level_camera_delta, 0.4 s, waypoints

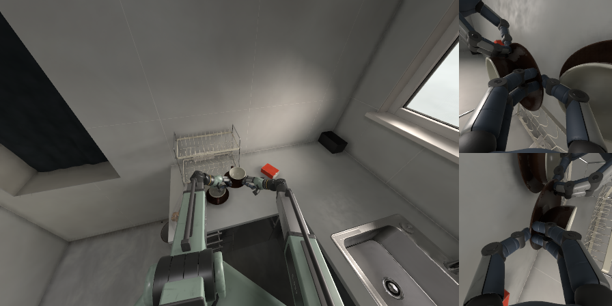R 99 790 613, -71 51 48, -50 -85 17, 0, tips 0 -14 144, 12 3 144, -12 1 145. L -7 791 598, 66 67 34, -61 74 -29, 0, tips 0 14 144, 12 -6 145, -12 0 144. Camera 891, 0 66 75, 100 0 0

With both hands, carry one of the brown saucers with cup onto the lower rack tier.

R447494543500528496500t500524487i500483491m500484491 L448496564501501500500t500476487i500521488m500513493
